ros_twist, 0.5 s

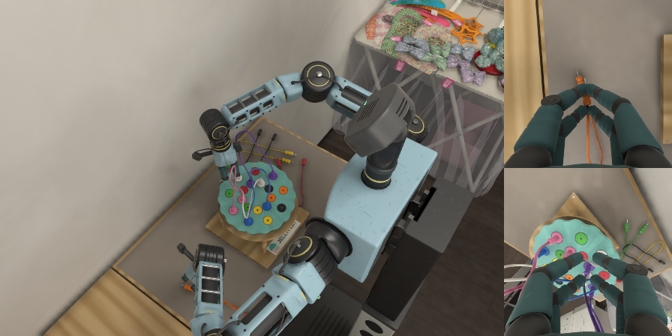R 468 27 234, -12 -12 -99, 74 -67 0, 11, tips 18 -14 130, 19 14 130, -19 11 129, -19 -11 130. L 380 311 92, 32 -1 -95, -5 -100 0, 0, tips 19 3 132, 19 -6 133, -19 -8 133, -19 7 133. Base. Camera -92 681 1360, 36 -49 -79, -80 -60 0

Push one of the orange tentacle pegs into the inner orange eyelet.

right_twist: {linear: {x: 0.001, y: -0.001, z: 0.002}, angular: {x: 0.01, y: 0.00, z: 0.00}}
right_gripper: {position: 0.014}
right_thumb: {thumb_x: 0.000, thumb_y: -0.017, thumb_z: 0.007}
right_index: {index_x: 0.000, index_y: 0.025, index_z: 0.011}
right_middle: {middle_x: 0.000, middle_y: 0.029, middle_z: 0.011}
right_ring: {ring_x: 0.000, ring_y: -0.029, ring_z: 0.011}
left_twist: {linear: {x: 0.000, y: -0.001, z: 0.000}, angular: {x: 0.00, y: 0.00, z: 0.00}}
left_gripper: {position: 0.000}
left_thumb: {thumb_x: 0.000, thumb_y: 0.000, thumb_z: 0.000}
left_index: {index_x: 0.000, index_y: 0.000, index_z: 0.000}
left_middle: {middle_x: 0.000, middle_y: 0.000, middle_z: 0.000}
left_ring: {ring_x: 0.000, ring_y: 0.000, ring_z: 0.000}
cmd_vel: {linear: {x: 0.000, y: 0.000}, angular: {z: 0.000}}
